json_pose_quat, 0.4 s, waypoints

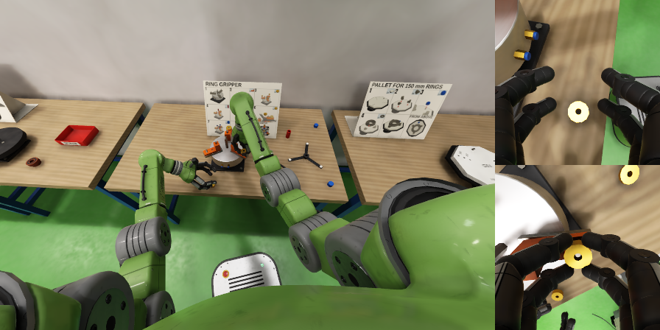R 589 -98 137, 0 0 -100, -76 -65 0, 8, tips 18 -12 146, 18 12 146, -18 12 146, -18 -12 145. L 510 71 72, -6 -75 -66, -100 8 1, 46, tips 18 31 147, 18 -31 147, -18 -31 147, -18 31 147. Base. Camera 104 -14 745, 55 -12 -83, -21 -98 0
{"right": {"position": [0.589, -0.098, 0.137], "rotation": [0.002, 0.909, -0.416, 0.000], "gripper": 0.008, "thumb": [0.018, -0.012, 0.146], "index": [0.018, 0.012, 0.146], "middle": [-0.018, 0.012, 0.146], "ring": [-0.018, -0.012, 0.145]}, "left": {"position": [0.510, 0.071, 0.072], "rotation": [0.304, 0.619, -0.669, 0.277], "gripper": 0.046, "thumb": [0.018, 0.031, 0.147], "index": [0.018, -0.031, 0.147], "middle": [-0.018, -0.031, 0.147], "ring": [-0.018, 0.031, 0.147]}, "base": [0.000, 0.000, 0.000]}

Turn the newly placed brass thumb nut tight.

{"right": {"position": [0.589, -0.098, 0.138], "rotation": [0.003, 0.863, -0.504, -0.001], "gripper": 0.000, "thumb": [0.018, 0.000, 0.140], "index": [0.018, -0.006, 0.138], "middle": [-0.018, -0.008, 0.137], "ring": [-0.018, 0.007, 0.137]}, "left": {"rotation": [0.301, 0.617, -0.673, 0.275], "gripper": 0.045}}
